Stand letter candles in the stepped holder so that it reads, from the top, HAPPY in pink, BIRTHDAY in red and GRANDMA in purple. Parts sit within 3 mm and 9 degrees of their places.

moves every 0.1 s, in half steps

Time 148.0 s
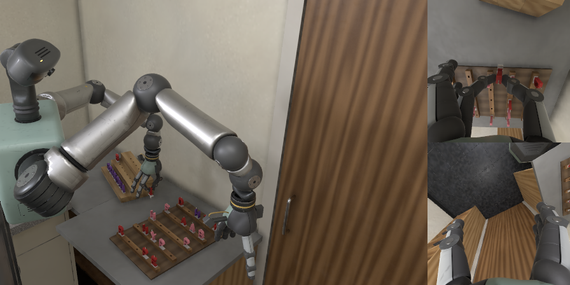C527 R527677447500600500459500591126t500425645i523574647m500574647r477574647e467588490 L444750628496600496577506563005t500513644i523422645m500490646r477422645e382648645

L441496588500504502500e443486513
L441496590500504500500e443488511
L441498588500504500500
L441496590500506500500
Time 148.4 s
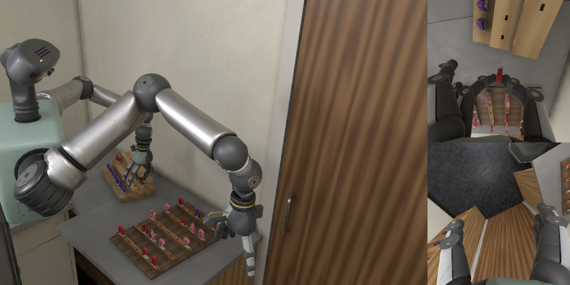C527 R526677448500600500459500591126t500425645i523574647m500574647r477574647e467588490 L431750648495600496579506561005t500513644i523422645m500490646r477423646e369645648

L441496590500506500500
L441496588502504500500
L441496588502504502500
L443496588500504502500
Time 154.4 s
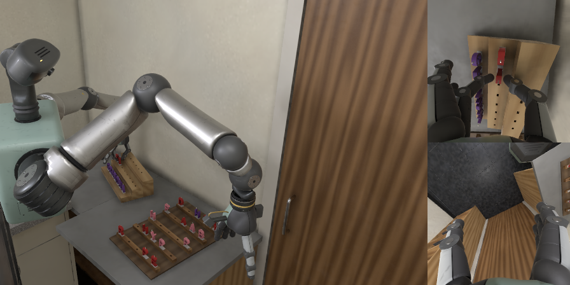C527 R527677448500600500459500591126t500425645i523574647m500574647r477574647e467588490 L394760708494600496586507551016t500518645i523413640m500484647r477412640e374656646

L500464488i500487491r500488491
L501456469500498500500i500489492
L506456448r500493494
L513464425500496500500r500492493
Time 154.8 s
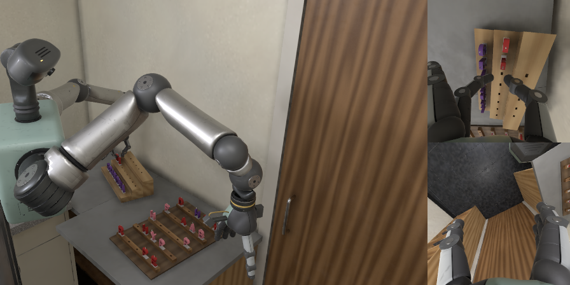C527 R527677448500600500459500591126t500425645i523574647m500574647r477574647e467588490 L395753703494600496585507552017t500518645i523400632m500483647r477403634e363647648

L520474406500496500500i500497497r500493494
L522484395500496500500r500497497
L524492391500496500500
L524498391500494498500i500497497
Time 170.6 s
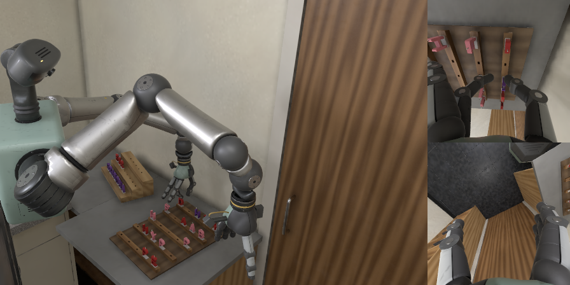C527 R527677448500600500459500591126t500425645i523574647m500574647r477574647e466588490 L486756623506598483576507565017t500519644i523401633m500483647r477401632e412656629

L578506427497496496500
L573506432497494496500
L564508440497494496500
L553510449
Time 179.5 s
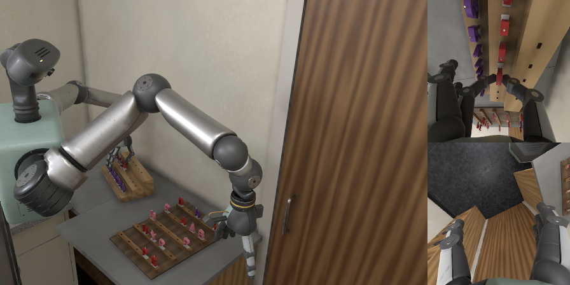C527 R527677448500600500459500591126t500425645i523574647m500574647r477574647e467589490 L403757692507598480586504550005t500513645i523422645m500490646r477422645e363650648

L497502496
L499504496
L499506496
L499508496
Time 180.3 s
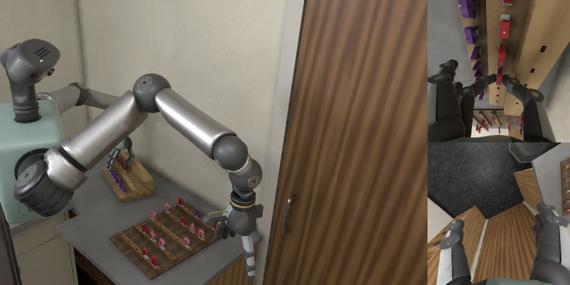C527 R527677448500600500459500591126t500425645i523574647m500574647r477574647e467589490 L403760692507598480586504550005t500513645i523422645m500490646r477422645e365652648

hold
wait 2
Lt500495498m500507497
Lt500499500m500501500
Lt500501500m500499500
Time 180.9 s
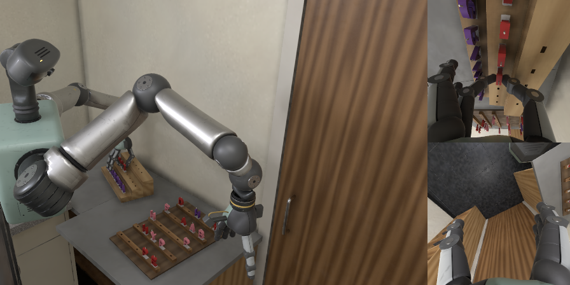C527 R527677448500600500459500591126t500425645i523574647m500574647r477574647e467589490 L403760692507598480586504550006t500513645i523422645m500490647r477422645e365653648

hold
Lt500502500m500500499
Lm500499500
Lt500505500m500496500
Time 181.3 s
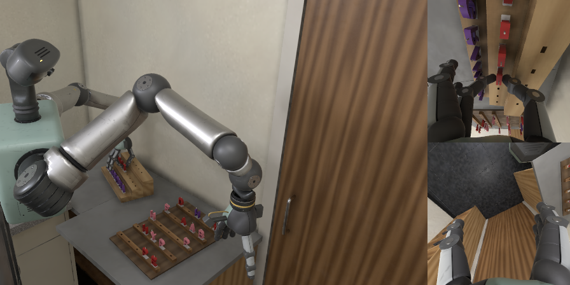C527 R526677448500600500459500591126t500425645i523574647m500574647r477574647e467589490 L403760692507598480586504550009t500515645i523422645m500488646r477422645e365653648

Lm500496500
Lt500503500i500494497m500496500r500494497
Lt500501500i500486492r500486492
L499488496i500481489r500481488
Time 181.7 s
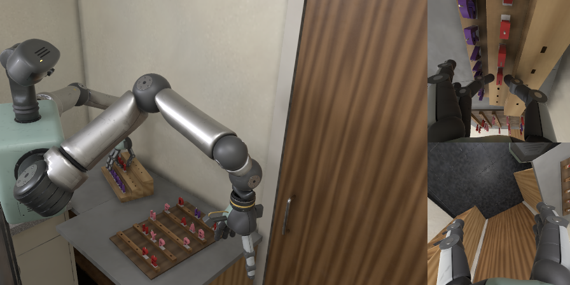C527 R527677448500600500459500591126t500425645i523574647m500574647r477574647e467589490 L403760692507598480586504550017t500519645i523417643m500484647r477418643e365653648

L499472494i500485490m500499500
L503462483i500489491r500488491
L511456466502498500500i500496496
L518460445502496502500i500494495r500495496
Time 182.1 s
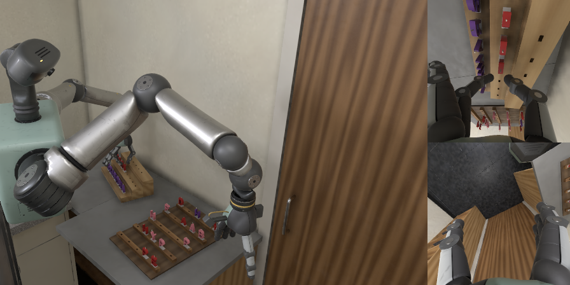C527 R527677448500600500459500591126t500425645i523574647m500574647r477574647e467589490 L404754688507598481586504551018t500519645i523404635m500483647r477401632e359648648

L529470423502496502500r500497497
L534480408505496503500i500494495r500498498
L537490401505494503500
L539496399505494503500r500499500
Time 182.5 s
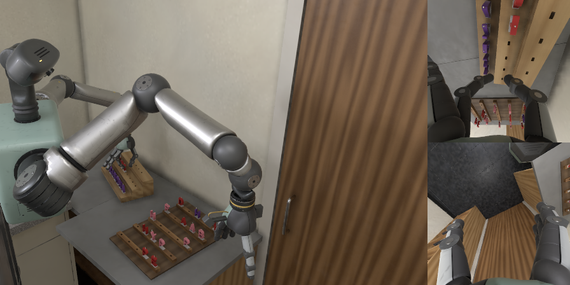C527 R526677448500600500459500591126t500425645i523574647m500574647r477574647e467589490 L412749670506599484584504555018t500519645i523398630m500483647r477398629e349645648

L537502399503494504500i500499499e508498501
L537504397503494504500e518498501
L537506401505494503500e533502503
L537508401505496503500
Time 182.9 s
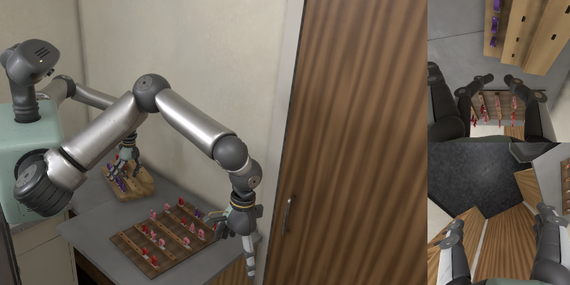C527 R527677448500600500459500591126t500425645i523574647m500574647r477574647e467588490 L420751648503599488581505559018t500519645i523399630m500483647r477397629e352645648

L537508399503496504500
L537508401503494504500
L539508399505494503500
L537508401504494501500
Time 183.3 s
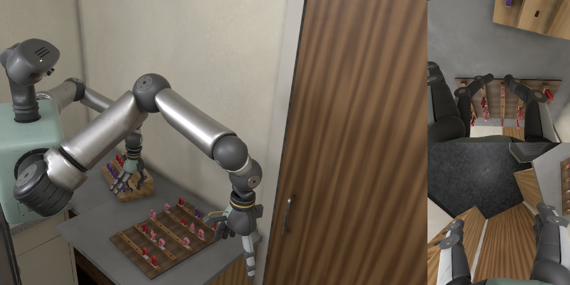C527 R527677448500600500459500591126t500425645i523574647m500574647r477574647e467588490 L428753626501600491578505562018t500519645i523399630m500483647r477398629e364648648

L537506399502494502500
L535508399503494504500e592516482
L537510401505496503500
L536510407505496503500
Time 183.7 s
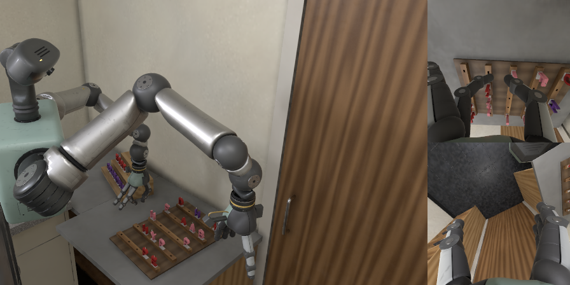C527 R527677448500600500459500591126t500425645i523574647m500574647r477574647e467588490 L437755605499600494575505566018t500519645i523399630m500483647r477398629e382652645

L532510416503494504500
L525510427
L521512438502498502500
L515512455502498502500
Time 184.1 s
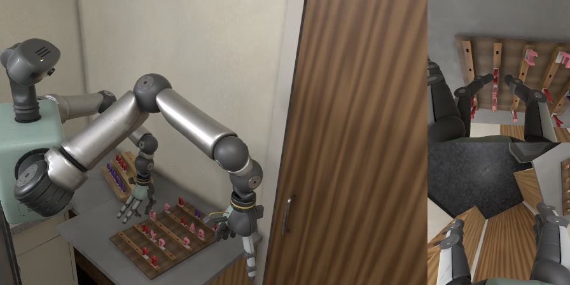C527 R527677447500600500459500591126t500425645i523574647m500574647r477574647e467588490 L443758588496600496573506568018t500519645i523399630m500483647r477398629e397657638

L509514468
L503512483500498500500
L501504494
hold
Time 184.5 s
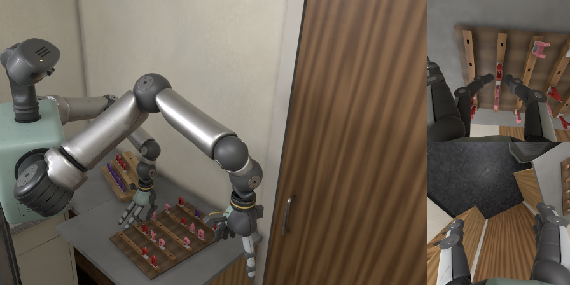C527 R527677447500600500459500591126t500425645i523574647m500574647r477574647e467588490 L445760584496600496572506569018t500519645i523399630m500483647r477398629e402659635

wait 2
L498498498
L498498500
L496500501
L496500501
hold
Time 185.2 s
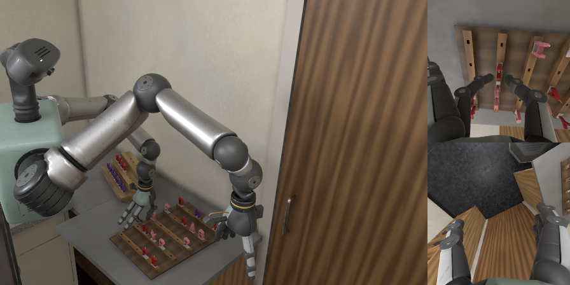C527 R527677447500600500459500591126t500425645i523574647m500574647r477574647e467588490 L445761584496600496572506569018t500519645i523399630m500483647r477398629e401659635

hold
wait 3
L496506501
L494514501
L494520499
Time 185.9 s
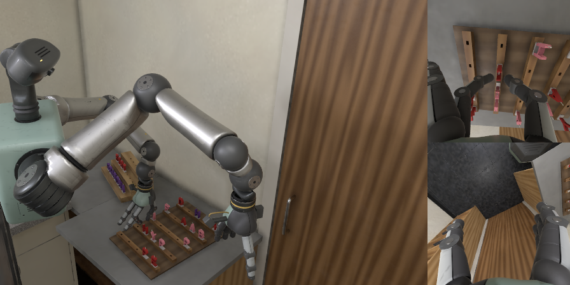C527 R527677447500600500459500591126t500425645i523574647m500574647r477574647e467588490 L444762584496600496572506569018t500519645i523399630m500483647r477398629e401660635

L496524499e507506495
L498522498e507506495
L498518498
L498514498
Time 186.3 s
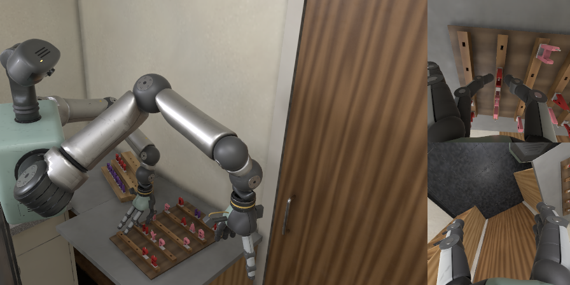C527 R527677447500600500459500591126t500425645i523574647m500574647r477574647e467588490 L444767584496600496572506569018t500519645i523399630m500483647r477398629e402662634

L498508498
hold
L498500500
hold
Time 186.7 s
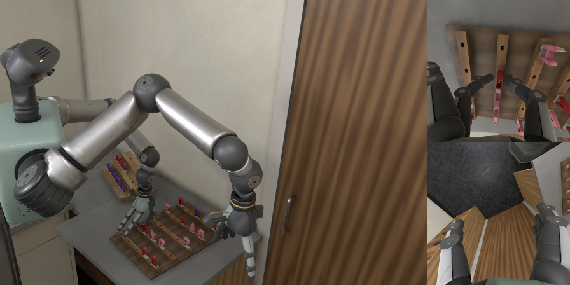C527 R527677447500600500459500591126t500425645i523574647m500574647r477574647e467588490 L444768584496600496572506569018t500519645i523399630m500483647r477398629e402663634

hold
Lt500498500m500502500
Lt500495500m500505500
hold
Lt500495500m500505500
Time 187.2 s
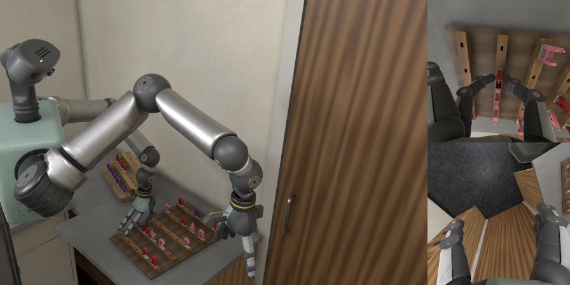C527 R527677447500600500459500591126t500425645i523574647m500574647r477574647e467588490 L444769584496600496572506569010t500515645i523399630m500487647r477398629e402663634

Lt500495500m500505500
Lt500495500m500505500
Lt500498499m500504498
Lt500495497i500501501m500509495r500502502
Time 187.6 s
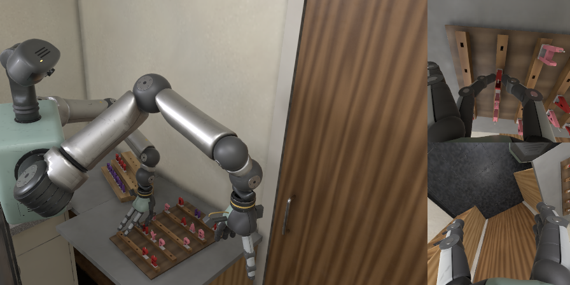C527 R527677447500600500459500591126t500425645i523574647m500574647r477574647e467588490 L444768584496600496572506569007t500513645i523399630m500489647r477398629e402663634

Lt500492496i500505504m500515493r500506505
Lt500491496i500508506r500508506
L498496498t500491496i500507506r500507506
L498486498i500506505r500506505
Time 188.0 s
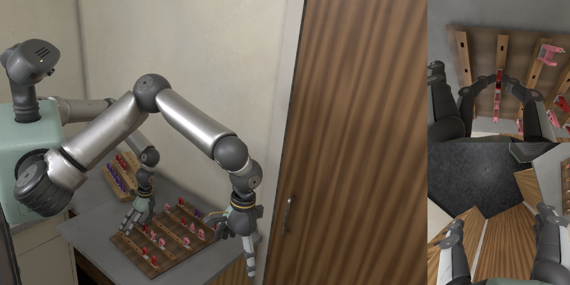C527 R527677447500600500459500591126t500425645i523574647m500574647r477574647e467588490 L444768584496600496572506569005t500513645i523406636m500490646r477405636e402663634

L498474500i500507504r500507504
L497468505
L494466511
L486472528500502500500
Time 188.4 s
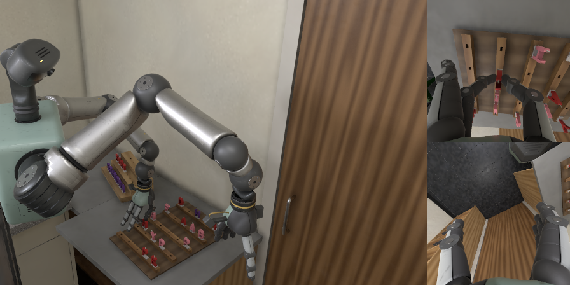C527 R527677447500600500459500591126t500425645i523574647m500574647r477574647e467588490 L443761586496600496572506569005t500512644i523416643m500490646r477416643e400659636

L481480545
L476484564500504500500
L469484578500506500500
L465484588500506500500
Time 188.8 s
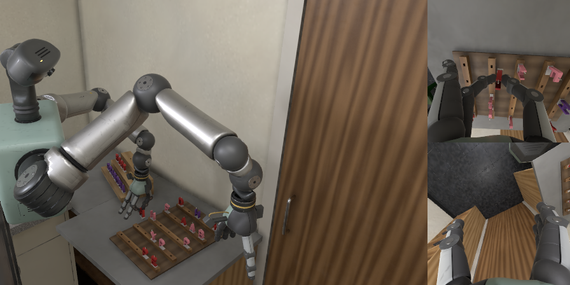C527 R527677447500600500459500591126t500425645i523574647m500574647r477574647e467588490 L438758602496600496575506566005t500512644i523417644m500490646r477416643e389655642

L462486595500506500500
L461486601500506502500e433470523
L461486599500506500500
L461486599500506500500
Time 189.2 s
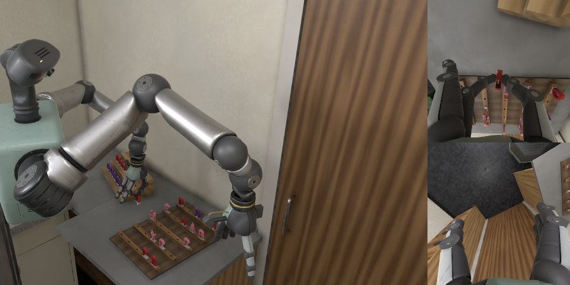C527 R527677448500600500459500591126t500425645i523574647m500574647r477574647e466589490 L429755624496600496578506562005t500512644i523417644m500490646r477416643e373649647

L461488599500506500500
L461488599500506500500
L461488601500506500500
L461488599500506500500
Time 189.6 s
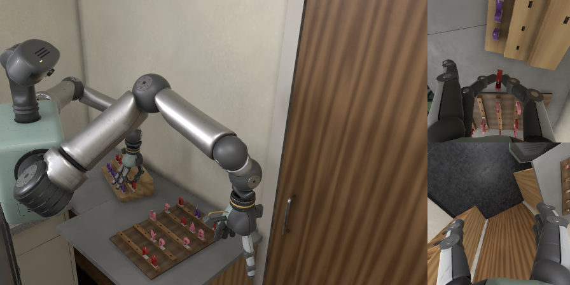C527 R526677448500600500459500591126t500425645i523574647m500574647r477574647e467589490 L421753647496600496581506559005t500512644i523417644m500490646r477416643e360647649

L461486599500506500500
L463488599500506500500e490488502
L462490597502506500500
L463490591502506500500
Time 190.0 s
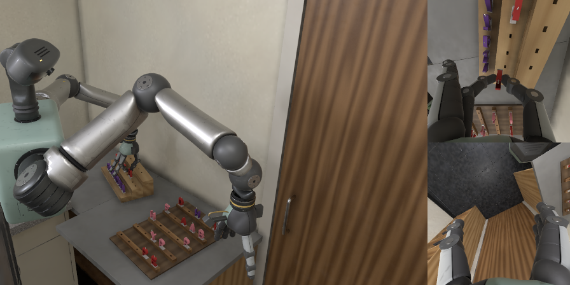C527 R527677448500600500459500591126t500425645i523574647m500574647r477574647e467588490 L413751669496600496584506555005t500512644i523417644m500490646r477416643e355645649

L467494578500506502500
L474496567500506502500
L478498554
L483504537502502500500
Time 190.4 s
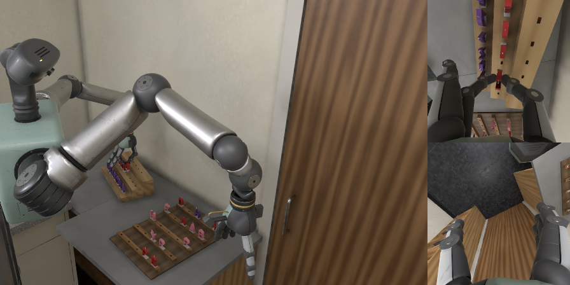C527 R527677448500600500459500591126t500425645i523574647m500574647r477574647e467588490 L408751684495600495585506552005t500512644i523417644m500490646r477416643e357645649

L489508522
L493504509
hold
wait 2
L500498498
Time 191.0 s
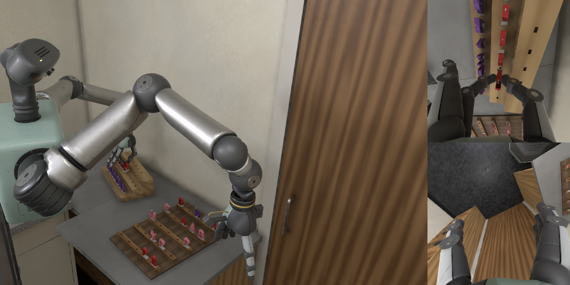C527 R526677448500600500459500591126t500425645i523574647m500574647r477574647e467588490 L407752686495600496586506551005t500512644i523417644m500490646r477416643e358646649

hold
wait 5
L499496494
hold
hold
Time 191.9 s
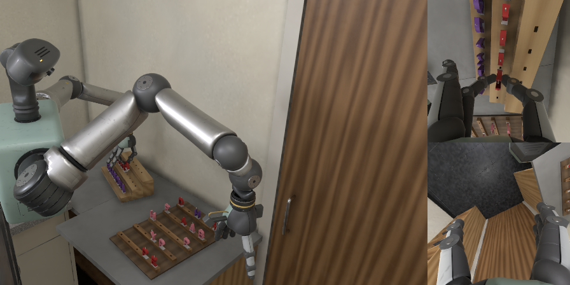C527 R527677448500600500459500591126t500425645i523574647m500574647r477574647e467588490 L407752686495600496586506551005t500512644i523417644m500490646r477416643e358646649

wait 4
L499500496
L499504496498500500500
L497508496
L497508496498500502500
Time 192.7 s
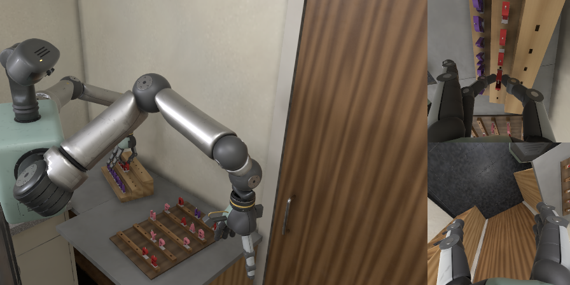C527 R526677448500600500459500591126t500425645i523574647m500574647r477574647e467588490 L407753686495600495586507551005t500512644i523417644m500490646r477416643e359646649

L498508498
L500508498
L499506496
L499504496
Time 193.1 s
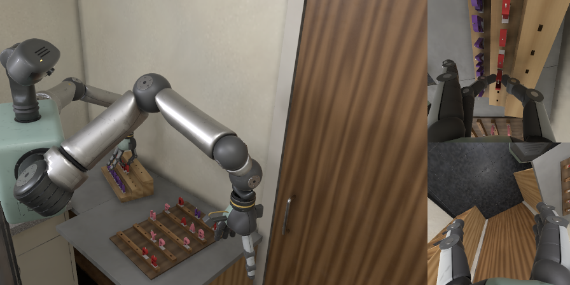C527 R527677448500600500459500591126t500425645i523574647m500574647r477574647e467588490 L407756686494600494586508551005t500512644i523417644m500490646r477416643e361647648

L497504496
L497504496
L498504498
L500504498
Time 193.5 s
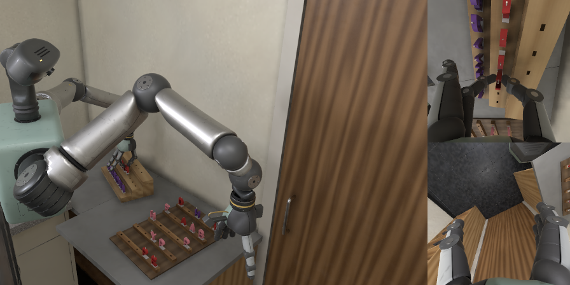C527 R526677448500600500459500591126t500425645i523574647m500574647r477574647e467588490 L407757686494600495586508551005t500512644i523417644m500490646r477416643e361648648

L499506496
L499506496
L497506496
L497506496
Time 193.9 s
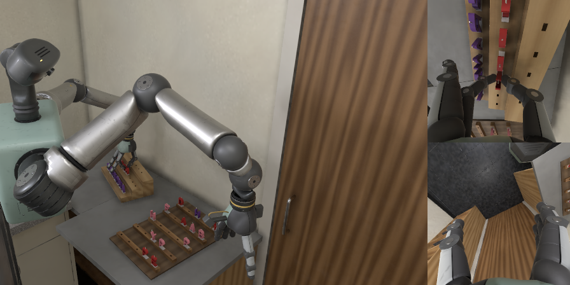C527 R527677448500600500459500591126t500425645i523574647m500574647r477574647e467588490 L407759686494600495586508551005t500512644i523417644m500490646r477416643e362649648

L499504496
L500502498
hold
hold
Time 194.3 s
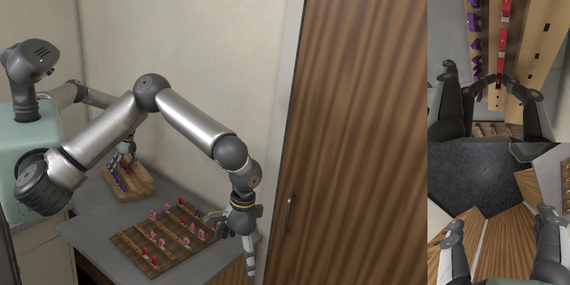C527 R527677448500600500459500591126t500425645i523574647m500574647r477574647e467588490 L407760686494600495586508551005t500512644i523417644m500490646r477416643e362649648

L499498496
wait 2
Lt500496498i500497498m500507497r500497498
Lt500500501i500499500m500501500r500499500
Lt500501500m500499500
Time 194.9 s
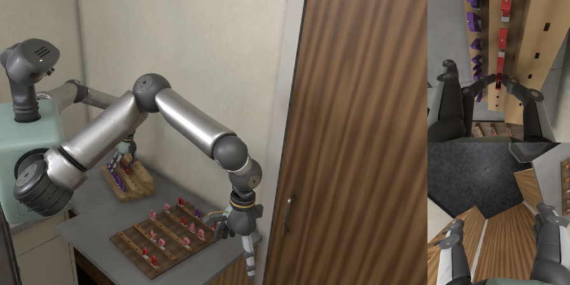C527 R526677448500600500459500591126t500425645i523574647m500574647r477574647e467588490 L407760686494600495586508551006t500513645i523418644m500489646r477417644e362649648

hold
Lt500501500m500499500
Lt500501500m500499500
Lt500505500i500496497m500495500r500496497
Lt500506500
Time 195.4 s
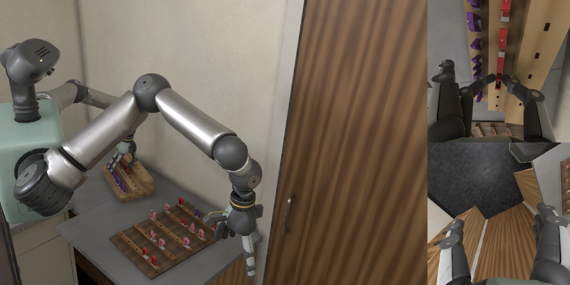C527 R527677448500600500459500591126t500425645i523574647m500574647r477574647e467588490 L407760686494600495586508551010t500515645i523416643m500487647r477416643e362650648

Lt500504500i500493495r500493496
Lt500501500i500489493r500490493
L499488496i500489493r500489492
L499474496i500492494
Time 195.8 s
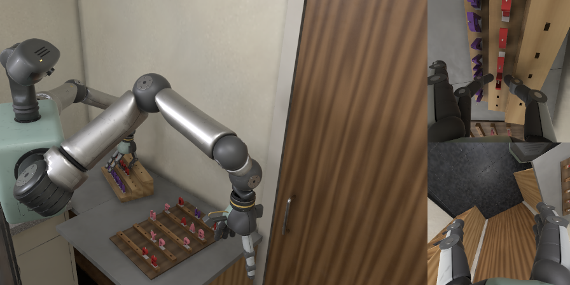C527 R527677448500600500459500591126t500425645i523574647m500574647r477574647e467588490 L407760685494600495586508551018t500518645i523405636m500483647r477406636e362649648

L509464491i500494495r500494495
L523458480500498500500i500495496r500495496
L541462467500496500500i500496496
L560474454502494500500t500501500r500497498
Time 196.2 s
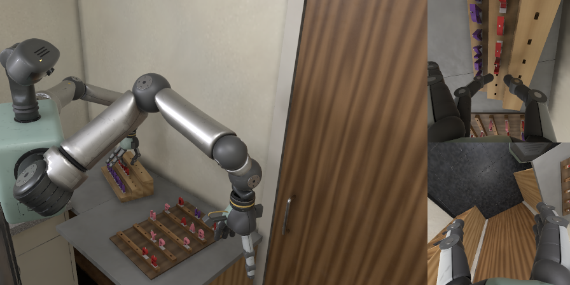C527 R526677448500600500459500591126t500425645i523574647m500574647r477574647e467588490 L412752682495600494585507553017t500518645i523399630m500483647r477399630e362646649

L574484444502494500500i500499499
L580492439500494500500e558496495
L584500439500492500500i500497498r500498498e568502492
L582502439502492500500i500496496r500498498
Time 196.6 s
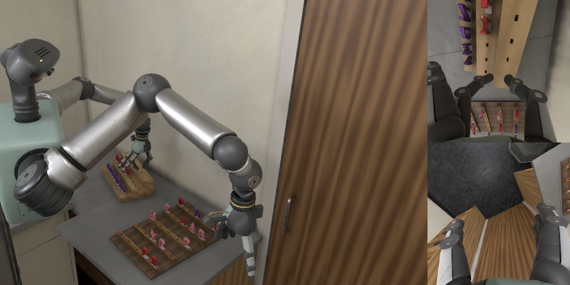C527 R527677448500600500459500591126t500425645i523574647m500574647r477574647e467588490 L430750670495600495582507557018t500519645i523400632m500483647r477399631e372646648

L581508437502492500500i500497498
L582508439500492500500
L584510439500492500500
L581512437502494500500r500497497
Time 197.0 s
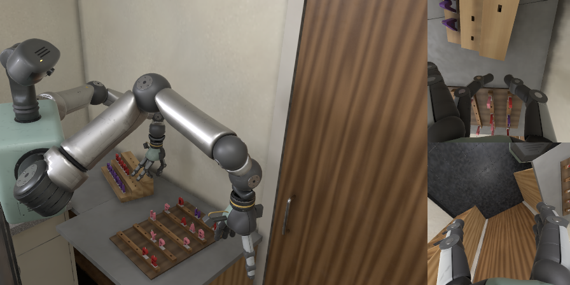C527 R526677448500600500459500591126t500425645i523574647m500574647r477574647e467588490 L448753656495600495578507562018t500519645i523398630m500483647r477399631e387649644

L580512439502494498500
L582512439502492498500
L574512444502492500500
L567512449500494500500
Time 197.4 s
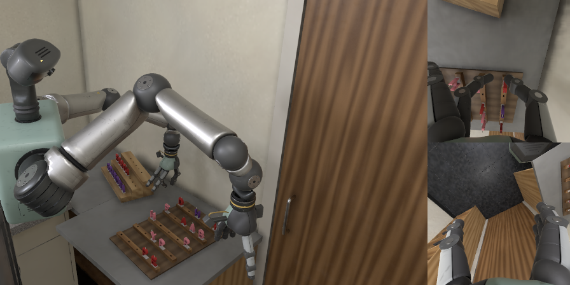C527 R527677448500600500459500591126t500425645i523574647m500574647r477574647e466588490 L466756644495600496575506566018t500519645i523398630m500483647r477399631e403653636

L558512455500496500500
L545512463502496500500
L534512470502496498500
L522514483
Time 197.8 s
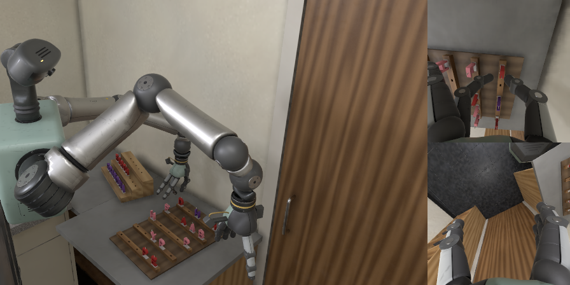C527 R527677447500600500459500591126t500425645i523574647m500574647r477574647e466588490 L477759636496600496572506569018t500519645i523398630m500483647r477399631e414656627

L511510490
L501504494500500500500
hold
hold
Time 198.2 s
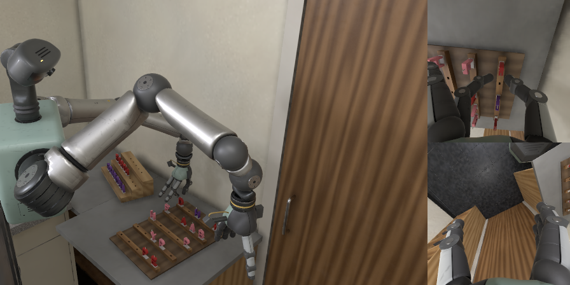C527 R527677447500600500459500591126t500425645i523574647m500574647r477574647e466588490 L479761634496600496572506569018t500519645i523398630m500483647r477399631e416658625

hold
hold
hold
L496498501
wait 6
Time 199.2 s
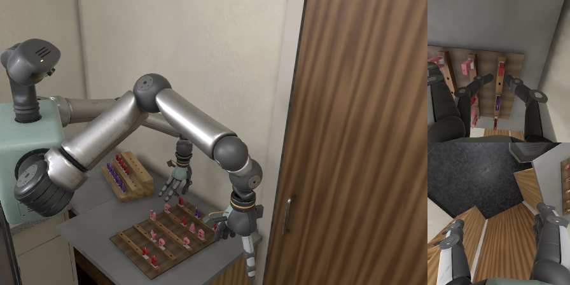C527 R527677447500600500459500591126t500425645i523574647m500574647r477574647e466588490 L479761635496600496572506569018t500519645i523398630m500483647r477399631e416658625

L500504498
L502512498
L500518498
L500520498
